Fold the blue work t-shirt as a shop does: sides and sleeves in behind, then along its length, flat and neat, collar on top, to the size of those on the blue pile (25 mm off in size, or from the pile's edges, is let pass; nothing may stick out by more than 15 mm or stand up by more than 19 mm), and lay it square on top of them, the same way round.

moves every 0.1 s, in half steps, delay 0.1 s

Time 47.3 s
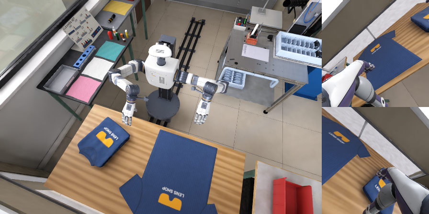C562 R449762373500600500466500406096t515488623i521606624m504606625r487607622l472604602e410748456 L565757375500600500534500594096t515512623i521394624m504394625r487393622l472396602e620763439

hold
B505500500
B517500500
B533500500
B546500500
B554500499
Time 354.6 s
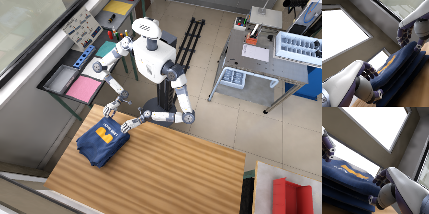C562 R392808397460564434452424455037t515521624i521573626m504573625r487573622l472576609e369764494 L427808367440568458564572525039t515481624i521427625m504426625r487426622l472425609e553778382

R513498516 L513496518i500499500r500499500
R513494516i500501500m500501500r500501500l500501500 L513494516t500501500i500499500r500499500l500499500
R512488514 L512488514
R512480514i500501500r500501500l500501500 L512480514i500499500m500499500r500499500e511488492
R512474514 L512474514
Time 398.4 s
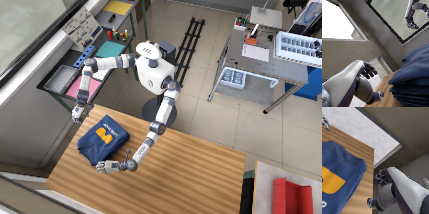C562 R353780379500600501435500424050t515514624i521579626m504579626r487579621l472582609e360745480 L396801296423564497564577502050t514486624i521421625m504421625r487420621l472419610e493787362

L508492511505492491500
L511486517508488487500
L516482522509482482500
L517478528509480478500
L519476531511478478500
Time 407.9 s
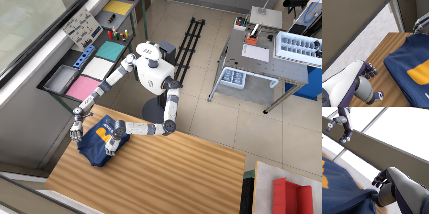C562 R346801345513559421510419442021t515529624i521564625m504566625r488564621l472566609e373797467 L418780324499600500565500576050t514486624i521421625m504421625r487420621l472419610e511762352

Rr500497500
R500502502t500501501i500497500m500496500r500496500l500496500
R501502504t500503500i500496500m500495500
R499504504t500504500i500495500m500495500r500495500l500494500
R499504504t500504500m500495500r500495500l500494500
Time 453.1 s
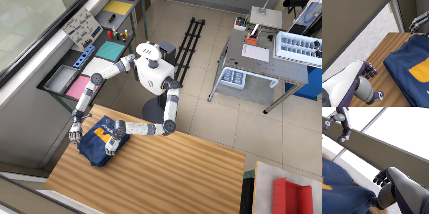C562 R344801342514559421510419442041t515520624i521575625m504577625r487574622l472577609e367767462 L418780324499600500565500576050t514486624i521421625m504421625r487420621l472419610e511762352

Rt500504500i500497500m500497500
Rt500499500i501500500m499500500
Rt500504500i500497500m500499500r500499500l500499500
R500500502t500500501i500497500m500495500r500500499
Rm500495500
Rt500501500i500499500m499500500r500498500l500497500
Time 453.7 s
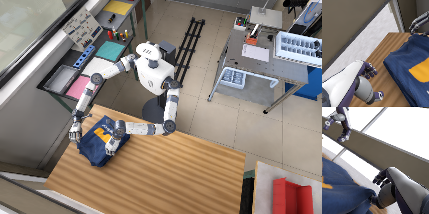C562 R344801342514559421510419442033t515524624i521571625m504574625r487570622l472572609e367767462 L418780324499600500565500576050t514486624i521421625m504421625r487420621l472419610e511762352

Rt500500499m500499500r500500501l500501500
Rt500504499i500499500r500496500l500496500
R500502502t500508499i500497500m500497500
Rt500501500i500499500m500499500
Rt500504499i500497499m500498499r500497500l500498500
Rt500499500i500499500m500499500l500498500
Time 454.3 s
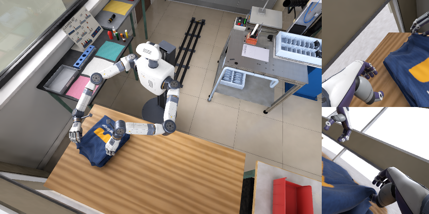C562 R344801343514559421510419442025t515529624i521568625m504570625r487566621l472568609e367767463 L418780324499600500565500576050t514486624i521421625m504421625r487420621l472419610e511762352

Rt500504499i500498500m500499500
R500502502t500501501i500497501m500496501
R501502504i500496500
R499502504t500502501i500496500m500495500r500497500l500497500
R499502504t500499500i500499500m500499500r500495500l500495500
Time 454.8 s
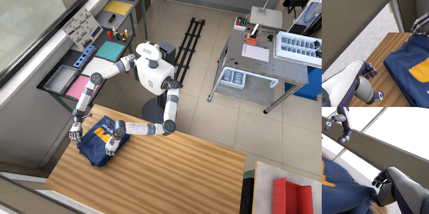C562 R344801343514559421510419442020t515530624i521564625m504566626r487564621l472566609e367767463 L418780324499600500565500576050t514486624i521421625m504421625r487420621l472419610e511762352

Rt500505498i500497499m500498499r500495500l500495500
R500504502t500504500i500496500m500495500r500498500l500498500
R501504504r500497500l500497500
Ri500497501m500495500r500498500
R499502504t500504500i500495500m500495500r500495500l500494500
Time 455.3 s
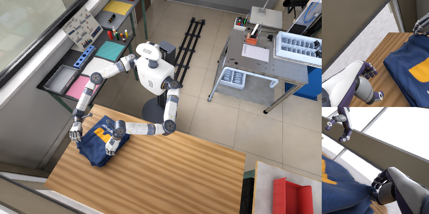C562 R344802344514559421510419442010t515534624i521559625m504560625r487558622l472560609e366767464 L418780324499600500565500576050t514486624i521421625m504421625r487420621l472419610e511762352

R499504504t500505500i500495500m500495500r500495500l500494500
Rt500505500i500494500m500495500r500495500l500494500
Rt500505500i500494500m500494500r500495500l500494500
Rt500506500i500494499m500494500r500495500l501495500
Rt500507499i500493498m500494499r500495500
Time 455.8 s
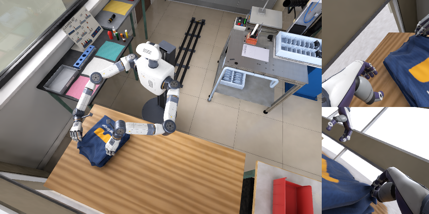C562 R344803345514559421510419442001t515538625i521553626m504553626r487551622l472551610e366767465 L418780324499600500565500576050t514486624i521421625m504421625r487420621l472419610e511762352

Rt500507498i500495498m500498498
Rt500512496i499492497m501496497
Rt501516495i499490497m501496498
Rt501516494
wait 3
L500500498
L499500496498502502500m500499500l500499500
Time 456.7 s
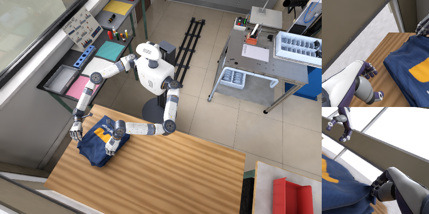C562 R344803345514559421510419442000t515539625i522552626m504550625r487547622l473549610e366767465 L418780324499600500565500576050t514486624i521421625m504421625r487420621l472419610e511762352

L499500492495508509500
L498502488492512513500i500499500r500499500
L497502484491516518500
L493502483489520520500t501501500m500499500l501499500
L491504479489522522500
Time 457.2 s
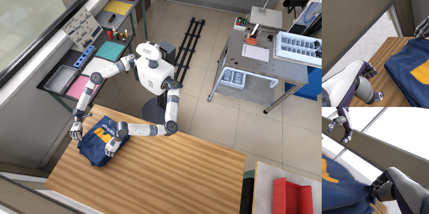C562 R344803345514559421510419442000t515539625i522552626m504550625r487547622l473549610e366767465 L417780322491600496570509571051t514486624i521420625m504420625r487420621l472418610e515765352

L488506478488522524500i500499500r500499500
L490508477488522526500
L491508479488524526500t500501500m500499500r500499500l500499500
L489510480488524524500
L484510478488522524500i500499500r500499500
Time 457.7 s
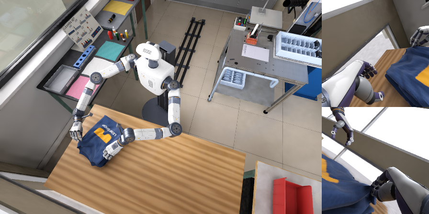C562 R344803345514559421510419442000t515539625i522552626m504550625r487547622l473549610e366767465 L413781316467594489579534551053t515487624i521419625m504419625r487419621l473416610e524774352

L482512478488522524500
L482514478488522526500t500501500i500499500m500499500r500499500l500499500
L482516478488522524500
L480516479488524524500t500501500i500499500r500499500
L478516479488524524500t500501500
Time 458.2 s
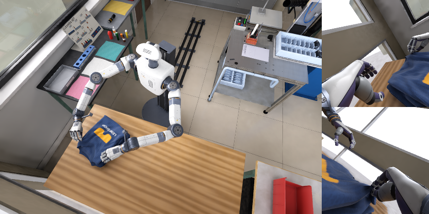C562 R344803345514559421510419442000t515539625i522552626m504550625r487547622l473549610e366767465 L408784311448584488578553533055t515488624i521418625m504418625r487418621l473415610e525781353

L478520479488522524500t500501500i500499500m500499500r500499500l500499500
L476522479488522524500
L476524479488522524500t500501500i500499500
L473530480490520524500
L469536483491518522500
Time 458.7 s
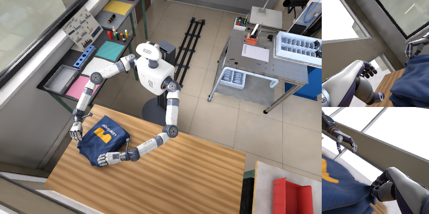C562 R344803345514559421510419442000t515539625i522552626m504550625r487547622l473549610e366767465 L402788305429570493569571512057t515489624i521417625m504417625r487417621l472414609e515792357

L466546489495516517500
L467552493496512511500
L475544496497508507500
L484526499499504504500
L494512499
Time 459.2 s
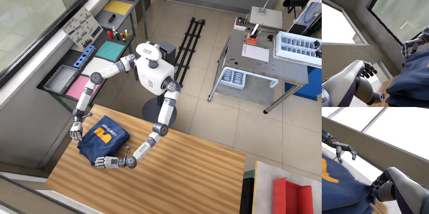C562 R344803345514559421510419442000t515539625i522552626m504550625r487547622l473549610e366767465 L394799303420559500559580500058t515490624i521417625m504417625r487417621l472414609e497795363

hold
L500500498
hold
hold
L498502502
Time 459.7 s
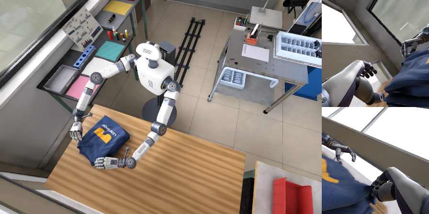C562 R344803345514559421510419442000t515539625i522552626m504550625r487547622l473549610e366767465 L393800303419559500559581500058t515490624i521417625m504417625r487417621l473414609e495794363

L499504504
L497508509
L495510509
L494512511
L490512514
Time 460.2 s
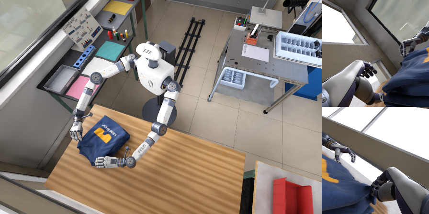C562 R344803345514559421510419442000t515539625i522552626m504550625r487547622l473549610e366767465 L392802304419559500559581500058t515490624i521417625m504417625r487417621l472414609e496795364

L488512514
L488510514
L488508514
L486506514
L482504513e494498503
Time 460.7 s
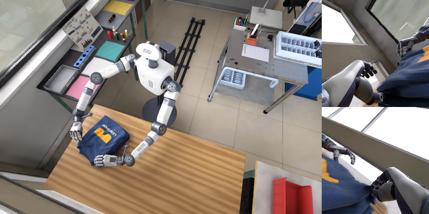C562 R344803345514559421510419442000t515539625i522552626m504550625r487547622l473549610e366767465 L389805308419559500559581500058t515490624i521417625m504417625r487417621l472414609e495798365

L482502513
L482500513
L482500513
L482498511
L481498509
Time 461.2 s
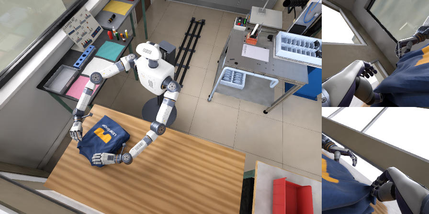C562 R344803345514559421510419442000t515539625i522552626m504550625r487547622l473549610e366767465 L384805311419559500559581500058t515490624i521417625m504417625r487417621l473414609e494798366

L483496509
L485496508
L491496506
L495498505
L496500503
